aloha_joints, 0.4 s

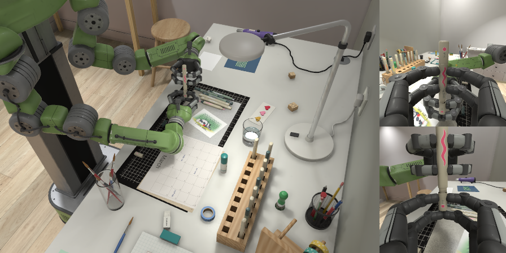R joints -20 -8 80 8 122 -99 21, 447 197 108, -21 98 1, 98 21 0, 9, tips 18 -12 129, 18 13 129, -18 6 132, -18 -5 132. L joints 36 -30 84 48 151 -144 70, 453 181 189, 26 -97 0, -97 -26 1, 8, tips 18 12 130, 18 -12 129, -18 -12 130, -18 13 130. Torso joints 532. Base. Camera 887 -674 973, -30 61 -73, 91 41 -4
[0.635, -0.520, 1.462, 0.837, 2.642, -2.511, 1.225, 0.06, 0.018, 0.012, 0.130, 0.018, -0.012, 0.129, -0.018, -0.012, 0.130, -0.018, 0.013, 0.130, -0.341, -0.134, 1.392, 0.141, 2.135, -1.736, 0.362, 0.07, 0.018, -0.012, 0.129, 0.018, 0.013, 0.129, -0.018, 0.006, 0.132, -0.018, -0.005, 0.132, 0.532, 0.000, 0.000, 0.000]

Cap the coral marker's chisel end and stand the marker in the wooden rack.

[0.635, -0.520, 1.460, 0.836, 2.643, -2.511, 1.223, 0.00, 0.018, -0.002, 0.121, 0.018, 0.010, 0.114, -0.018, 0.010, 0.116, -0.018, -0.011, 0.112, -0.341, -0.154, 1.446, 0.157, 2.131, -1.736, 0.409, 0.00, 0.018, 0.002, 0.119, 0.018, -0.010, 0.114, -0.018, -0.020, 0.111, -0.018, 0.021, 0.111, 0.532, 0.000, 0.000, 0.000]
